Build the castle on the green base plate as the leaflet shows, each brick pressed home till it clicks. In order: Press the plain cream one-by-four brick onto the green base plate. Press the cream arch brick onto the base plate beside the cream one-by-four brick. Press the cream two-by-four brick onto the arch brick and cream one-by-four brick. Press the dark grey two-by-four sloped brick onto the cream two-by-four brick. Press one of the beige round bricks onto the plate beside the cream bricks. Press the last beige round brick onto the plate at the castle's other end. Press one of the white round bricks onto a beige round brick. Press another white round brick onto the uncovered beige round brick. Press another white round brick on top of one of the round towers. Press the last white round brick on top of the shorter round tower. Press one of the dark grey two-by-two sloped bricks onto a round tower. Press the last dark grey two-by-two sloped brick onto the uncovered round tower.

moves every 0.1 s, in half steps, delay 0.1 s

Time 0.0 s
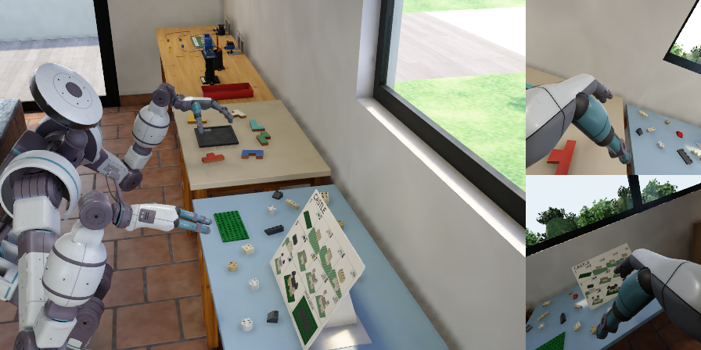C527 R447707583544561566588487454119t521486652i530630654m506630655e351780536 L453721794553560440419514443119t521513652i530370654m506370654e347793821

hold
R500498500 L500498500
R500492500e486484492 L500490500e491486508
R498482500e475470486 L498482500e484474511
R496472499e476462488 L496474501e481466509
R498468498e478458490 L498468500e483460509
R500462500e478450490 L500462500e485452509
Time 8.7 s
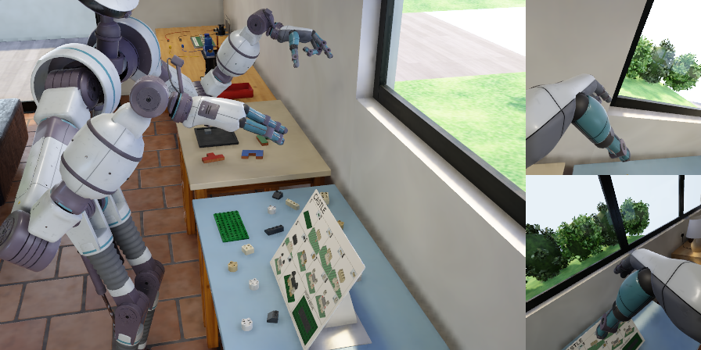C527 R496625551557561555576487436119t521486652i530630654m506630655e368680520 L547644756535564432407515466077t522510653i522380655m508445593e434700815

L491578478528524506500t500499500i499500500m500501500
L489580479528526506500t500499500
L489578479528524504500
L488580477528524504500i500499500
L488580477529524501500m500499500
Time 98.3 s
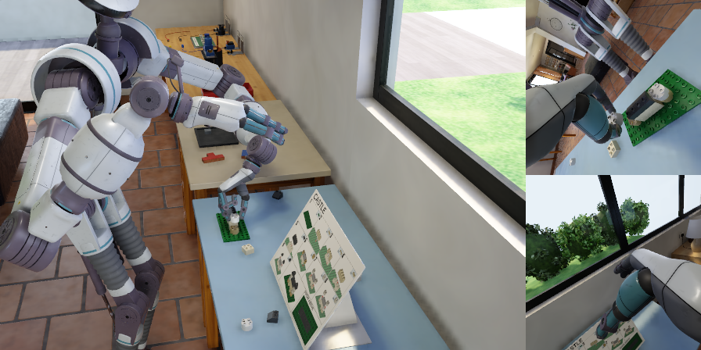C527 R497625551557561555576487436119t521486652i530630654m506630655e368680520 L475762680508591460598501521013t521467653i523421654m509445579e465680805

L500520504
L501510502
hold
hold
hold
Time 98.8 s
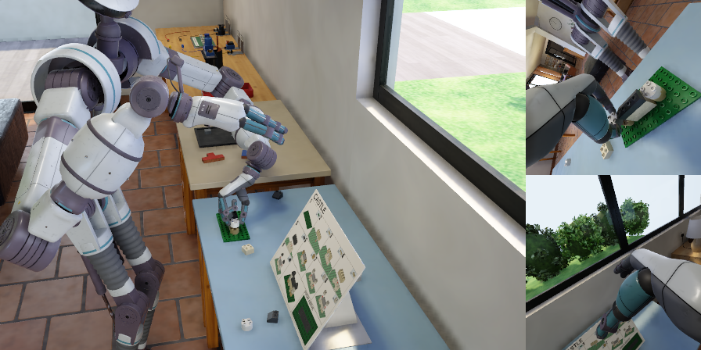C527 R496625551557561555576487436119t521486652i530630654m506630655e368680520 L475767681508591460598501521013t521467653i523421654m509445579e464682805

L499508507499496498500
L497514514499490498500
L496512512
L497506503
L499506498t504480494m500499499
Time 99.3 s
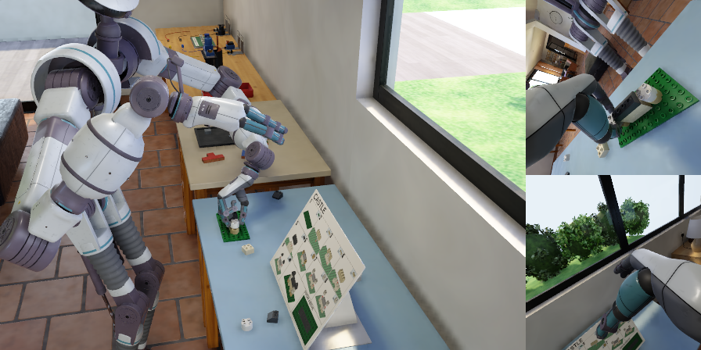C527 R496625552557561555576487436119t521486652i530630654m506630655e368680520 L474769683510591460597500525013t521467653i523421654m509445579e462682807

L499506498
L500504500
L498504501
hold
L500504500
hold
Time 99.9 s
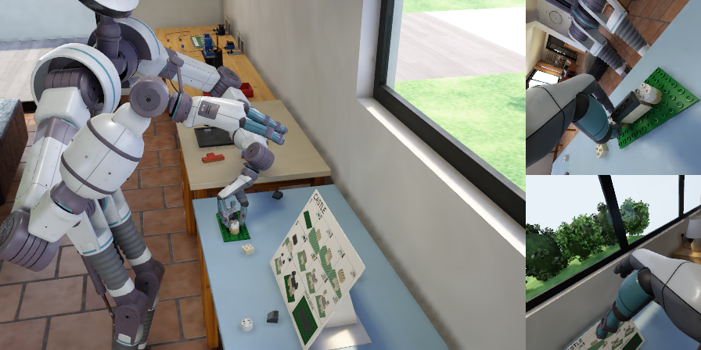C527 R496625552557561555576487436119t521486652i530630654m506630655e368680520 L474770683510591460597500525014t522467653i523421654m509444578e462683807

hold
L499504498t504475493i504523492
L499504498502498499500t504474492i504525491
L499508498
L499514498
L499520498
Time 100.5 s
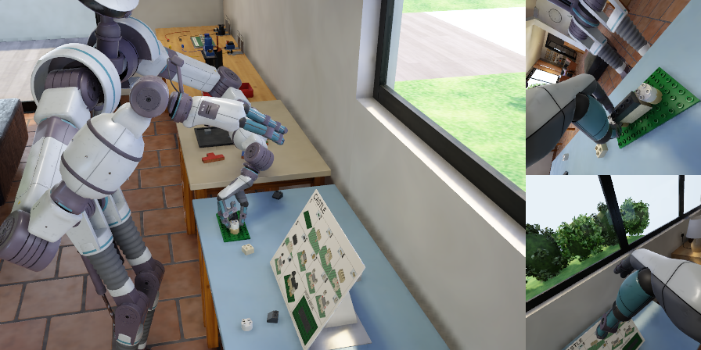C527 R496625552557561555576487436119t521486652i530630654m506630655e368680520 L474770683511591460597500526014t521467652i523421654m509444578e462683807

L499520498
L499522498t503474492i504525491e503506492
L499524498501500502500e503506492
L501524497e503508492
hold
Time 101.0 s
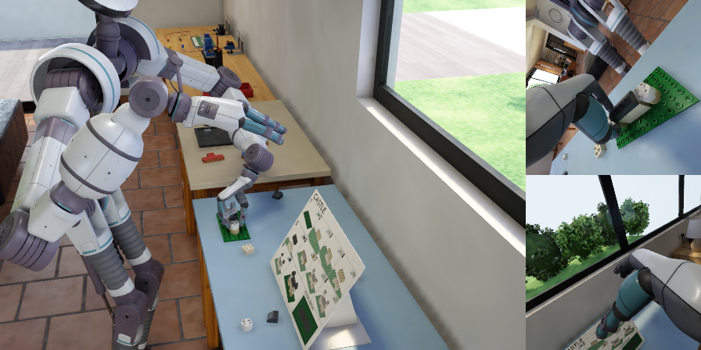C527 R496625552557561555576487436119t521486652i530630654m506630655e368680520 L474771683511591460597500526014t520467652i523422654m509444578e462683806

L499518498
L499514498
L499512498
hold
hold
L502510499t502486497i502513497
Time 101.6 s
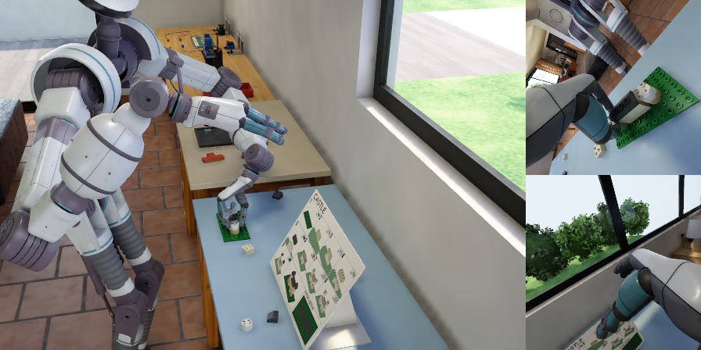C527 R496625552557561555576487436119t521486652i530630654m506630655e368680520 L474771683511591460597500526014t520467652i523422654m509444578e462683806

L504506500t499500500i500501500
L504506500t500501500i500500499
L504506500t500501500i500500499
L502502499t500501500
L500500500i500500501
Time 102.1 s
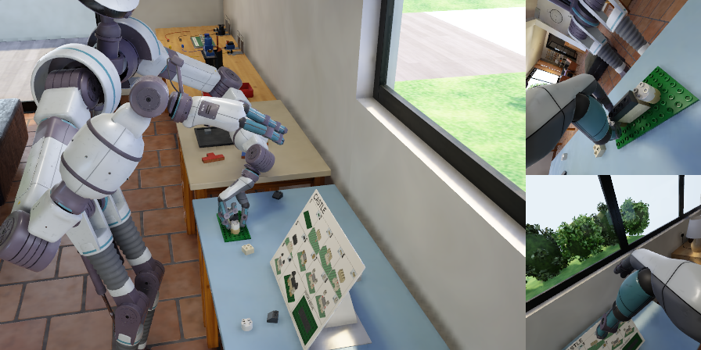C527 R496625551557561555576487436119t521486652i530630654m506630655e368680520 L475771683510591460597500526017t520469652i523419654m509444578e462683806

L498498501t500505500i499496501m500500501
L498494501t501509500i498489500m500501506
L500470500t502512500i499486500m500500507
L501446493t502511501i499486500m500500507
L503444464497500499500t501510500i500488500m500500507
